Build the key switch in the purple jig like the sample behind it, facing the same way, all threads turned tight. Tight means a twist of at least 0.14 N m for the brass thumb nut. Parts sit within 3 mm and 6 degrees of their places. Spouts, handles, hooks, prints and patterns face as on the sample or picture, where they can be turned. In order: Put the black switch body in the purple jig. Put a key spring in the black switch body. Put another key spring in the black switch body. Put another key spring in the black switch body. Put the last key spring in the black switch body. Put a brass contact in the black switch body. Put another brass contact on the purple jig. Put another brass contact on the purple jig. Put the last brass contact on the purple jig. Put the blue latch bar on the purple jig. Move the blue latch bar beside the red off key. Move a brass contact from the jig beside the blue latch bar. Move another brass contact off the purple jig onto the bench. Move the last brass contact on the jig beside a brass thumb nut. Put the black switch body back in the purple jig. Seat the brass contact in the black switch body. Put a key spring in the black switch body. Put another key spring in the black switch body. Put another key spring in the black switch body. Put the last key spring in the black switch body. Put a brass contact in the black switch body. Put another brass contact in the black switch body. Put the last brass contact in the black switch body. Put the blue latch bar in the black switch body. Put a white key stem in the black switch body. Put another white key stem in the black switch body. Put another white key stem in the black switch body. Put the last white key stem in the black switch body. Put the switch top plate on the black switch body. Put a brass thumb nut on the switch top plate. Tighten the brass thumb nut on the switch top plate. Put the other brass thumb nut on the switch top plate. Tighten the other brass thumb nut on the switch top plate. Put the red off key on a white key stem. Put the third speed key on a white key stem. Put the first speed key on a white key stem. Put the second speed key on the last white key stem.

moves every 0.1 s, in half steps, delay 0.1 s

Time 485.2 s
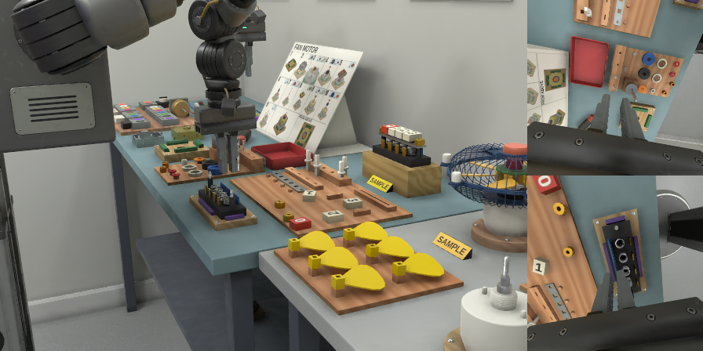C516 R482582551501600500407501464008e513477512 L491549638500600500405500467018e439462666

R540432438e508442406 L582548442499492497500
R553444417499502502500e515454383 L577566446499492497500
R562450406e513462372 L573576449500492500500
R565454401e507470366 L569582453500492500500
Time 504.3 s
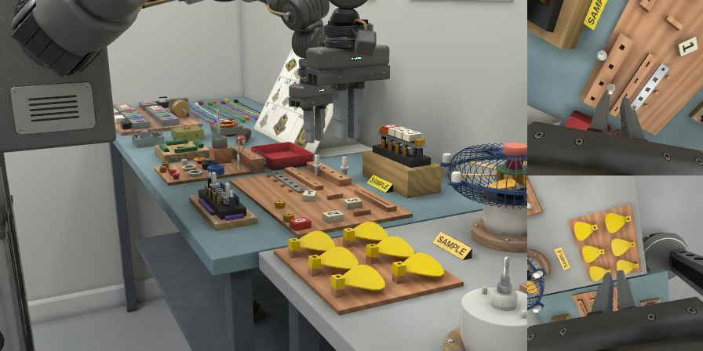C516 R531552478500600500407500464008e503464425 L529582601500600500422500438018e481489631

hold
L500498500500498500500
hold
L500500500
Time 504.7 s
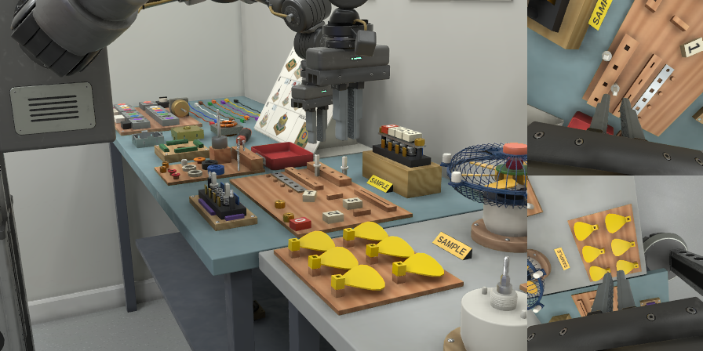C516 R530552478500600500407500464008e503464425 L530582601500600500422500437018e481490631

L500506500
L500514500
L500526500500502500500
L498536499
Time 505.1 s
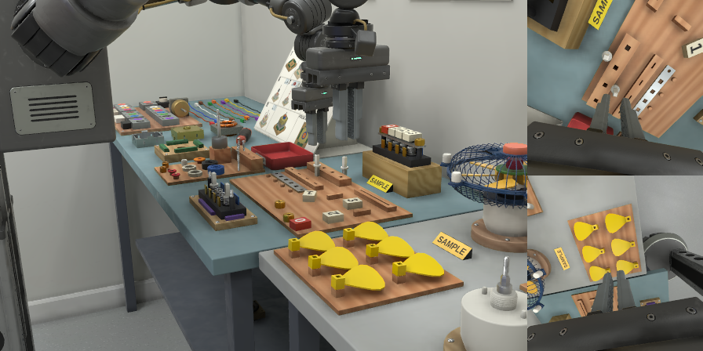C516 R530552478500600500407500464008e503464425 L530584601500600500422500437018e481490631

L498542499
L500540500
L500532500
L500520500
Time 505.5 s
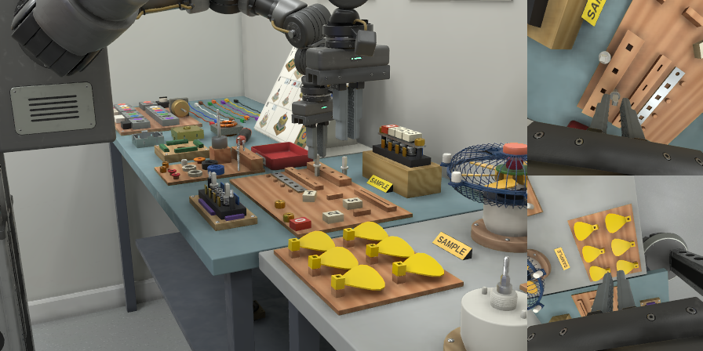C516 R530552478500600500407500464008e503464425 L530592601500600500422500438018e482496631

hold
hold
hold
L500500500500500500482
hold
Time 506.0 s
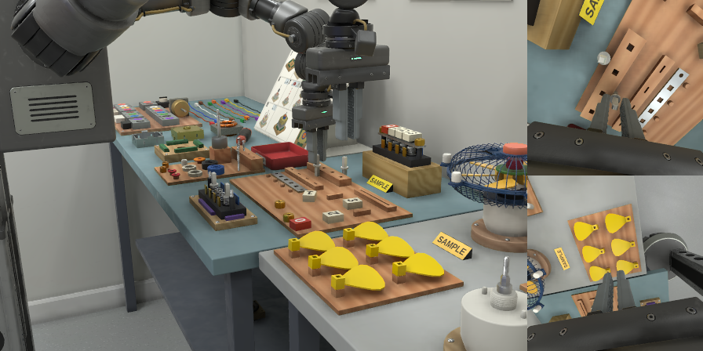C516 R530552478500600500407500464008e503464425 L530594601500600500422500438018e483498631

hold
hold
hold
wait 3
L499494502
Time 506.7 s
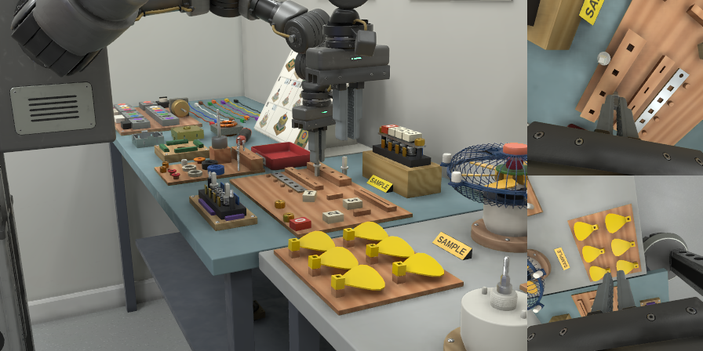C516 R530552478500600500407500464008e503464425 L530594601500600500422500438007e483498630

L499484502
L498460499
L493440493
L478430479500504500500
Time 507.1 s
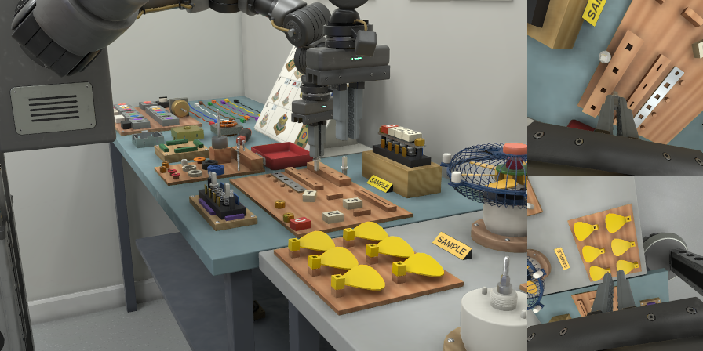C516 R531552478500600500407500464008e503464425 L530589601500600500422500438007e482495631

L456436461500508500500
L431454437500512500500
L412476421502514501500e494470494
L403492413501516503500e502480482
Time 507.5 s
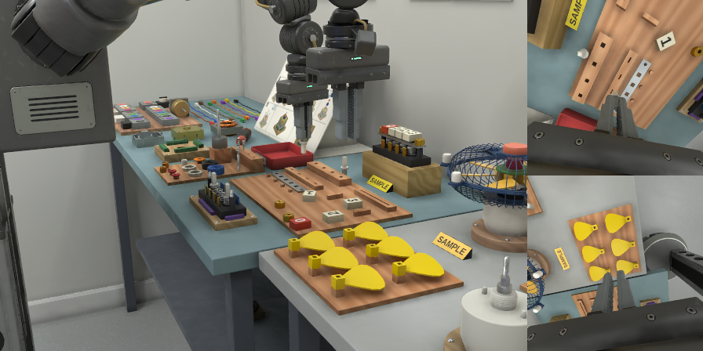C516 R530552478500600500407500464008e503464425 L520578592501600500418501443007e479486633

L399500408499516502500e508488472
L399504408499516502500
L401504409499516502500
L402506412499516502500
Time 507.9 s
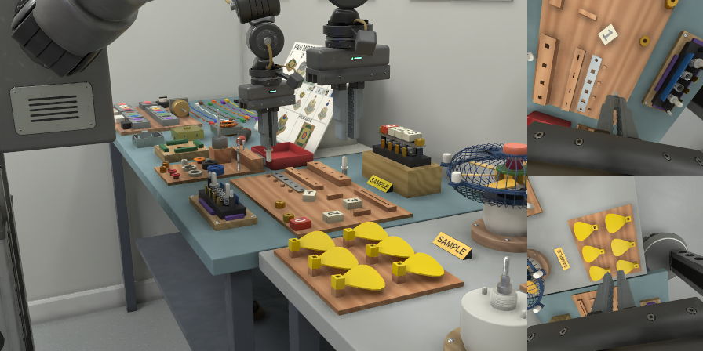C516 R530552478500600500407500464008e503464425 L500578574501600500412501452007e481483628

L403510413500516500500
L414518422500514500500
L427522435499510502500
L450522455499508502500
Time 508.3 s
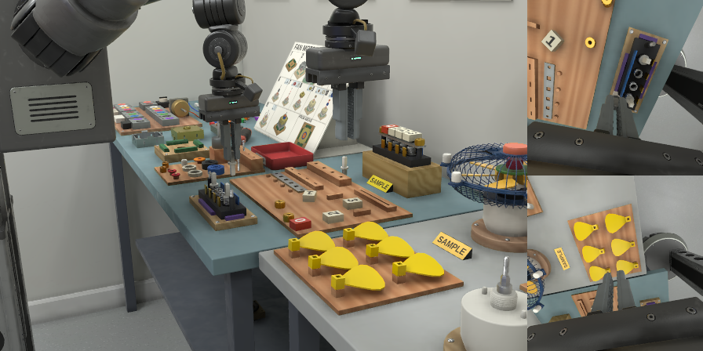C516 R530552478500600500407500464008e503464426 L482580558501600500408501461007e485484614

L472518476
L489510491
L497504498
hold
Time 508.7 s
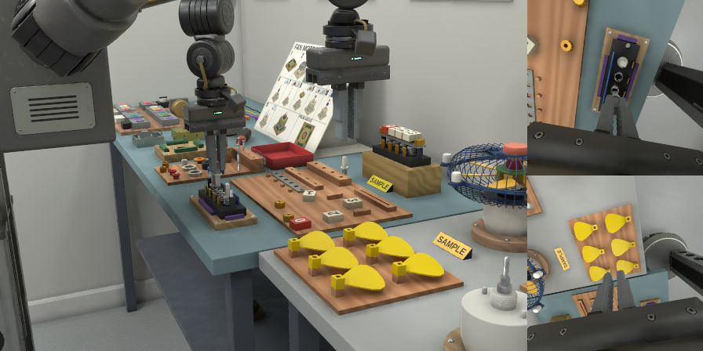C516 R530552478500600500407500464008e503464425 L477583553500600500407500464007e487488607

hold
L500504500
L500510500
L499516502
L499522502
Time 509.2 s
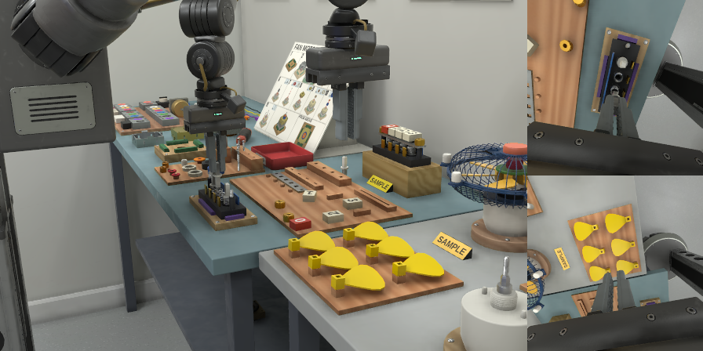C516 R530552478500600500407500464008e503464425 L477584553500600500407500464007e487489607

L500524500
L500524500
L500520500e502508497
L499516502e502508497
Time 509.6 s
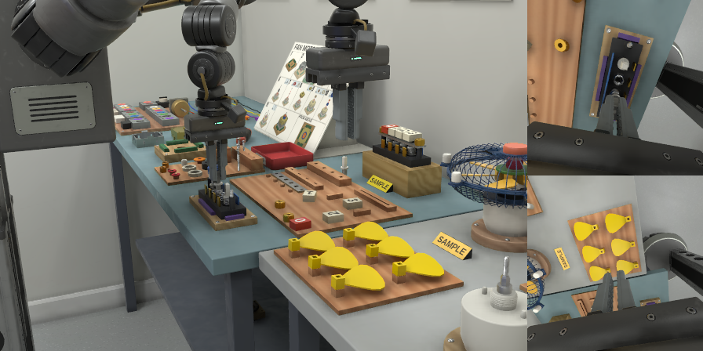C516 R530552478500600500407500464008e503464425 L477589553500600500407500464007e488493606

L499510502e501506498
L500504500
hold
hold
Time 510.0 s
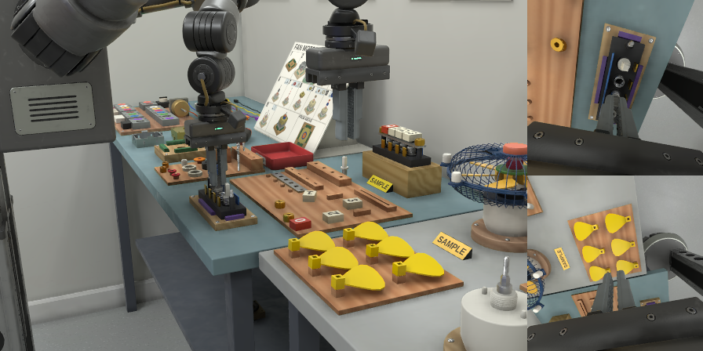C516 R530552478500600500407500464008e503465425 L477591553500600500407500464007e488493606

hold
L500502500500500500510
L500502500500500500506
hold
hold
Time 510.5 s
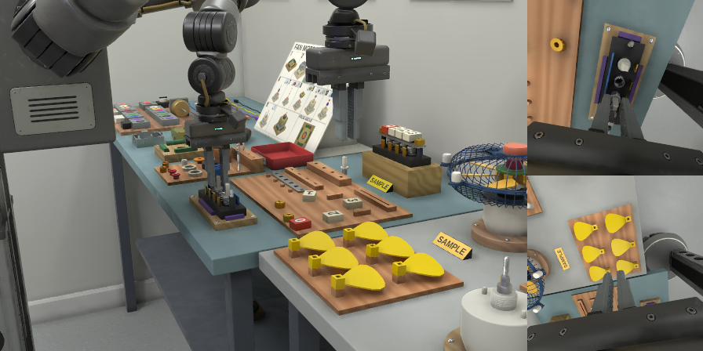C516 R530552478500600500407500464008e503465425 L477591553500600500407500464017e488494606

hold
hold
hold
hold
hold
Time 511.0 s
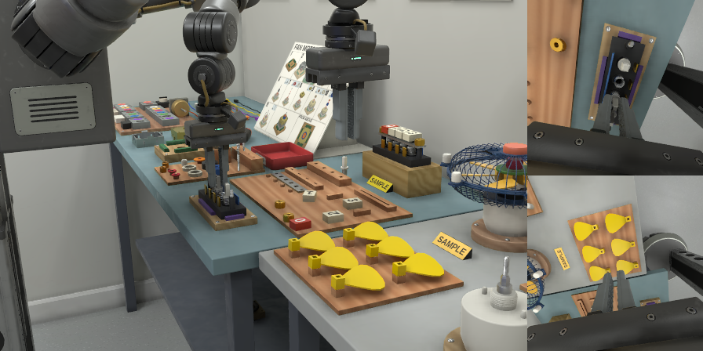C516 R530552478500600500407500464008e503464425 L477591553500600500407500464013e488494606

hold
L500494500
L500484500
L502464501
L504444505500496500500
L519436514500484500500
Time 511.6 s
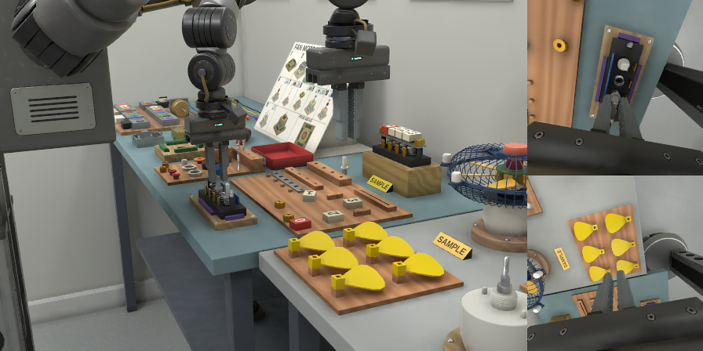C516 R531552478500600500407500464008e503465425 L477588553500600500407500464013e488491606

L541440525500468500505
L568458542500448500500
L590476555500432500500
L604494564500424500500
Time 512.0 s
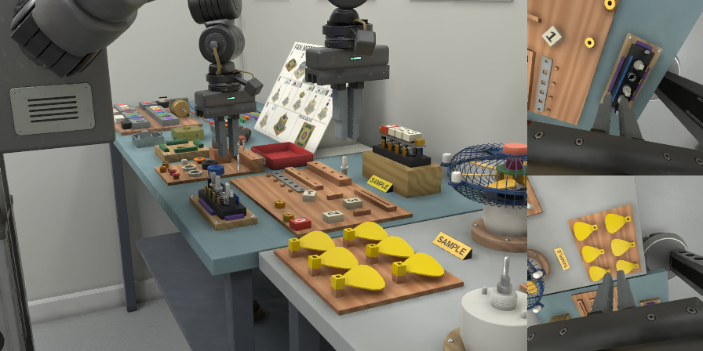C516 R530552478500600500407500464008e503465425 L484576558500600500416500445018e484482614

L606504565500422500500
L606510565500420500500e496516530
L605512566500418500500e498514518
L606512565501420498500e501504503
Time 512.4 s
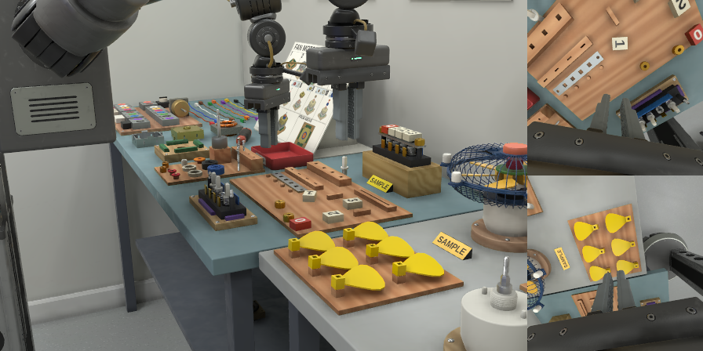C516 R530552478500600500407500464008e503465425 L505576570500600500457500410018e483485623

L606512565501420498500e505510491
L604512564501422498500e510522483
L601514561501424498500e515534476
L595518556501428498500e517536464
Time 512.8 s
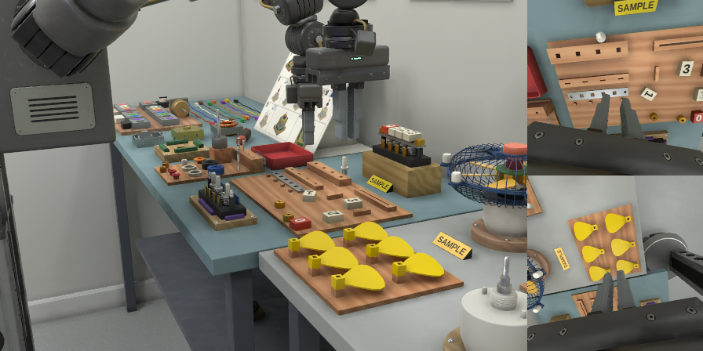C516 R530552478500600500407500464008e503465425 L526578583500600500511500401018e484488622

L583518548501438498500e519538453
L559516534501456498500
L537512520501472498500
L516508508
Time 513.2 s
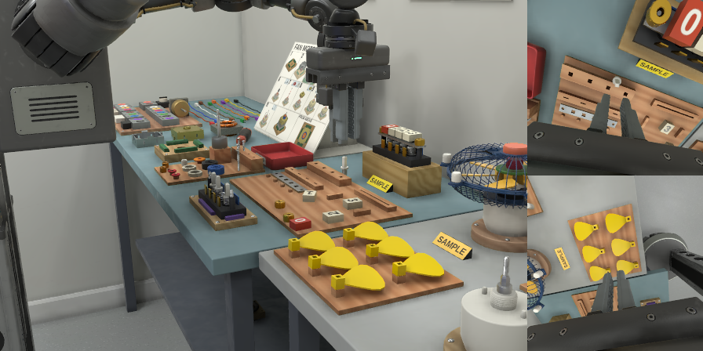C516 R531552478500600500407500464008e503464425 L543581593500600500552500414018e487495614

L505504503501496498500
L500500500
hold
hold
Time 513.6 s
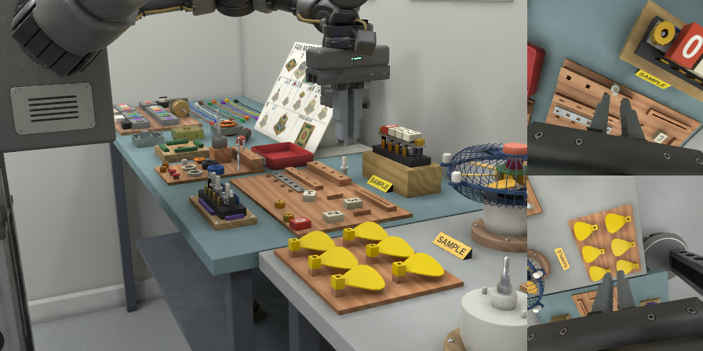C516 R530552478500600500407500464008e503464425 L545582595500600500557500418018e488497612

L500510500
L500520500500502500500
L500532500
L500540500
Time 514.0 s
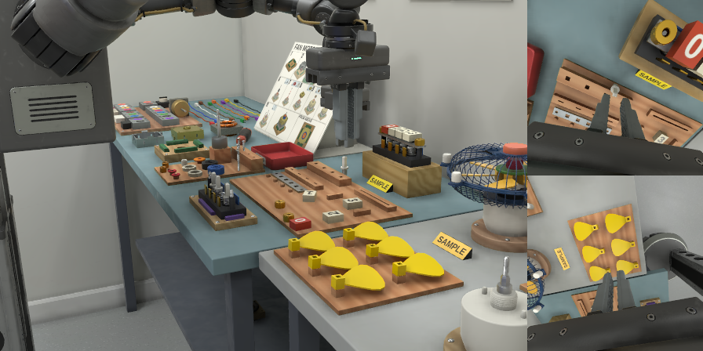C516 R530552478500600500407500464008e503464425 L545584595500600500556500417018e488498612

L500542500
L500538500
L500524500
L498514499
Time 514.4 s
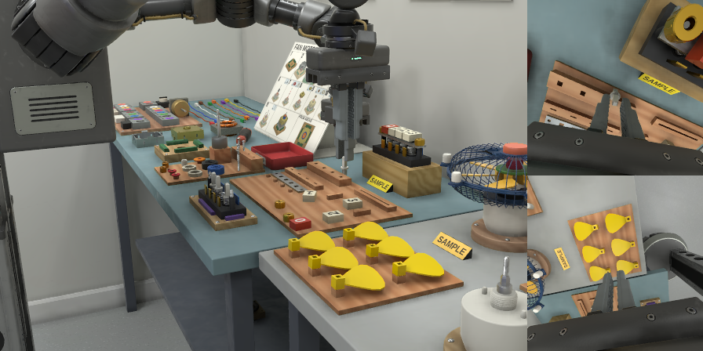C516 R530552478500600500407500464008e503464425 L545592595500600500556500417018e488503612

hold
L500502500
hold
L500500500500500500482
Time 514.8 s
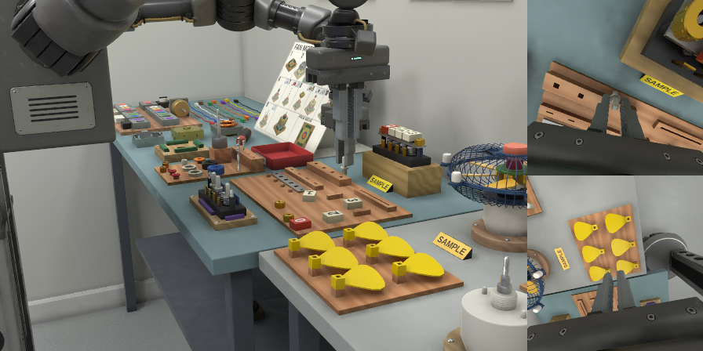C516 R530552478500600500407500464008e503464425 L545594595500600500556500417018e489504612

hold
hold
hold
hold
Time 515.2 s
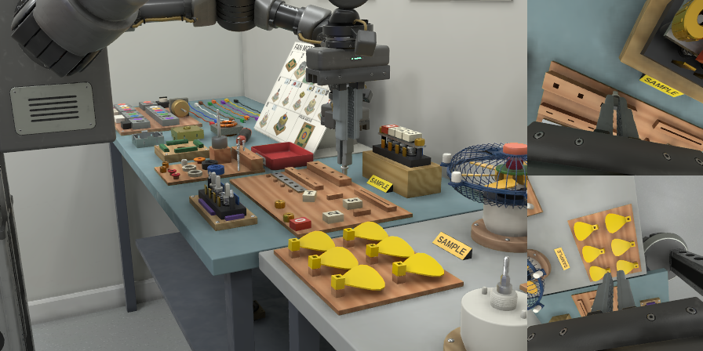C516 R530552478500600500407500464008e503464425 L545594595500600500556500417007e489504611

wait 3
L500494500
L498484499
L497462498
L491444495
L475438483500502500500
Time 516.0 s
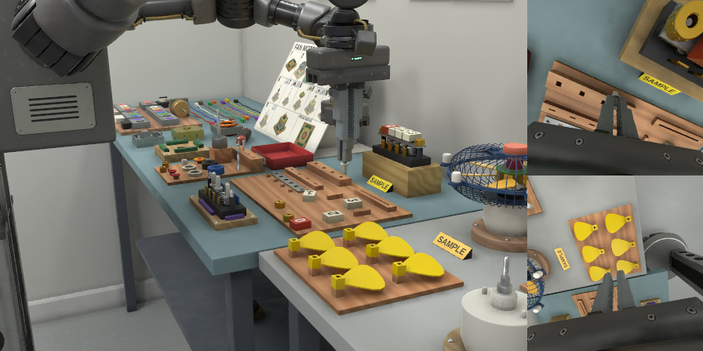C516 R531552478500600500407500464008e503464425 L545591594501600500556500417007e488502612

L454442467500506500500e486442531
L428458449499508502500e483444536
L407476434499508502500e484460535
L398490426499510502500e489480526
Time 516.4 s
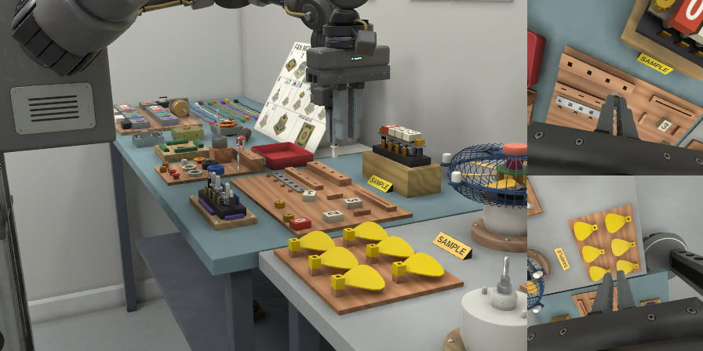C516 R531552478500600500407500464008e503464425 L537580588501600500553500415007e486491618

L395496422499510502500e493484512
L394498424499510502500e496474491
L394502424499510502500e499476478
L394502424499510502500
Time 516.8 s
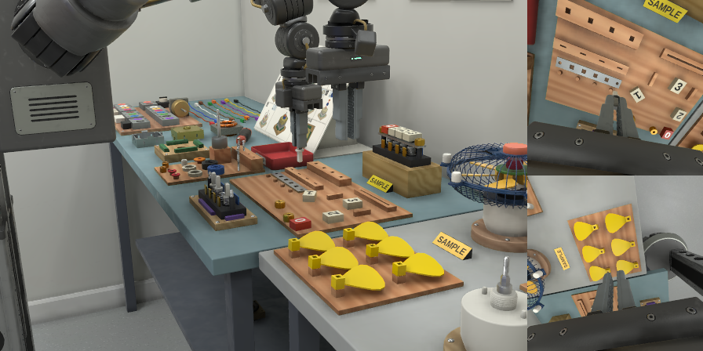C516 R530552478500600500407500464008e503464425 L516578573501600500547499412007e484486621

L395502422499510502500
L398504426502510501500
L403508429502510501500
L412516437499508502500
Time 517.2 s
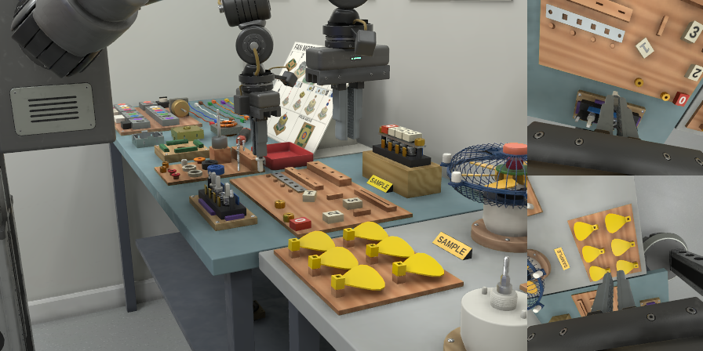C516 R530552478500600500407500464008e503465425 L495578559501600500541500409007e485485613

L427520446499506502500
L451520465499504502500
L474516482e504508474
L488510493
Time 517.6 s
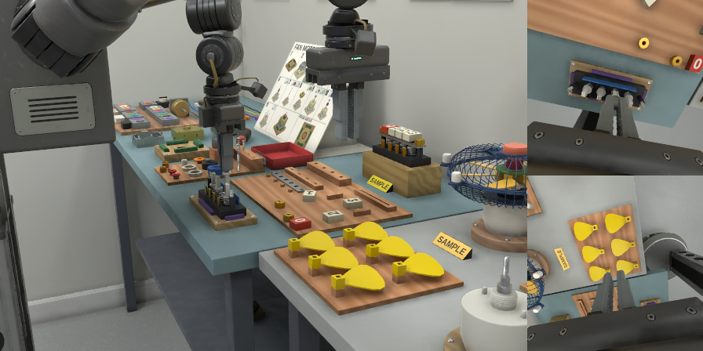C516 R530552478500600500407500464008e503465425 L481582548500600500537500407007e487488603

L497504498
L500502500500502500500
L500500500
hold
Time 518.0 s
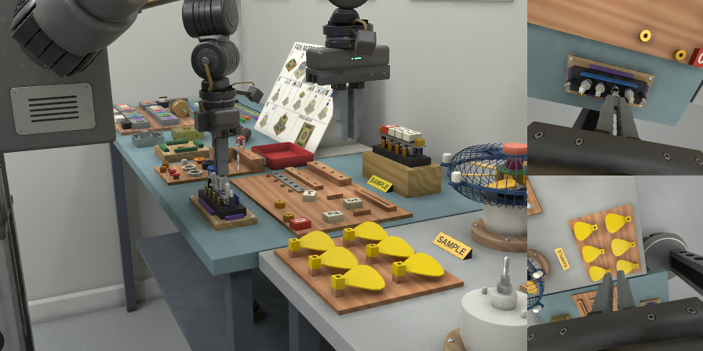C516 R530552478500600500407500464008e503464425 L479583547500600500536500407007e487488601

L500502500
L500506500
L499512502
L499518502
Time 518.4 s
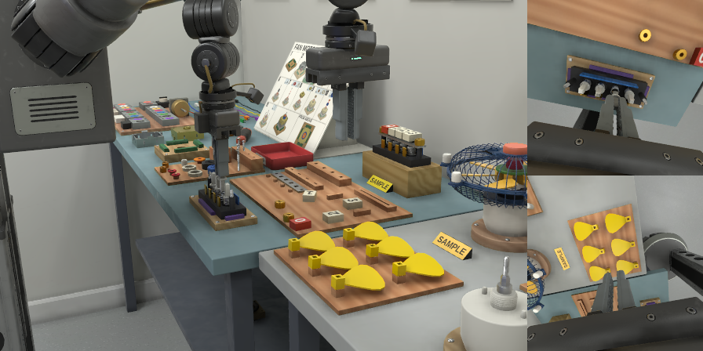C516 R530552478500600500407500464008e503464425 L479584547500600500536500407007e488489601

L500524500
L500526500
L500524500
L500518500
